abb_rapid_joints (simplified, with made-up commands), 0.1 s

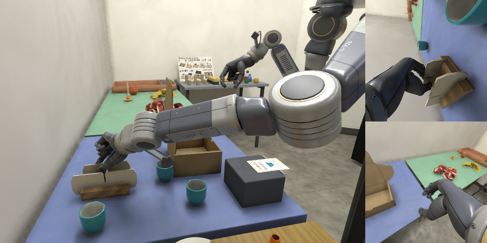R joints 31 10 -13 137 19 -102 29, 404 -218 226, 21 42 -88, 90 -43 1, 36, tips 15 21 124, 24 72 126, 6 73 125, -10 40 66, -22 39 60. L joints 33 59 -81 41 108 -20 -110, 743 235 55, 69 22 -69, -36 93 -6, 11, tips 15 -33 124, 24 -58 125, 6 -59 125, -10 -40 66, -21 -39 60. Torso joints 579. Base. Camera 398 721 374, 21 -93 -32, -98 -21 -1
T_ROB_R: MoveAbsJ [31.2,9.9,-13.1,136.8,19.2,-102.3,29.2], v10, fine, tool0;
T_ROB_R: g_MoveTo 36.2;
T_ROB_R: Set_thumb [15.0,21.2,124.4];
T_ROB_R: Set_index [24.1,72.1,125.7];
T_ROB_R: Set_middle [6.0,72.7,125.1];
T_ROB_R: Set_ring [-10.0,40.3,66.1];
T_ROB_R: Set_little [-21.5,39.1,59.7];
T_ROB_L: MoveAbsJ [32.8,59.4,-80.9,40.8,108.4,-20.4,-109.6], v10, fine, tool0;
T_ROB_L: g_MoveTo 10.6;
T_ROB_L: Set_thumb [15.5,-32.9,124.1];
T_ROB_L: Set_index [23.8,-58.0,125.4];
T_ROB_L: Set_middle [5.9,-59.0,124.9];
T_ROB_L: Set_ring [-10.1,-40.4,66.5];
T_ROB_L: Set_little [-21.4,-39.2,60.0];
Set_torso [578.8];
Set_base [0.0,0.0,0.0];

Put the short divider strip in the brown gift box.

T_ROB_R: Set_thumb [14.6,21.2,124.0];
T_ROB_R: Set_index [24.1,72.0,125.7];
T_ROB_R: Set_middle [5.9,72.8,125.1];
T_ROB_R: Set_ring [-10.1,40.4,65.4];
T_ROB_R: Set_little [-21.1,39.1,59.1];
T_ROB_L: g_MoveTo 3.4;
T_ROB_L: Set_thumb [15.5,-36.9,124.1];
T_ROB_L: Set_index [23.8,-53.0,125.3];
T_ROB_L: Set_middle [5.9,-55.0,124.9];
T_ROB_L: Set_ring [-10.1,-40.6,66.3];
T_ROB_L: Set_little [-20.7,-39.2,59.3];
Set_base [0.1,0.0,0.0];
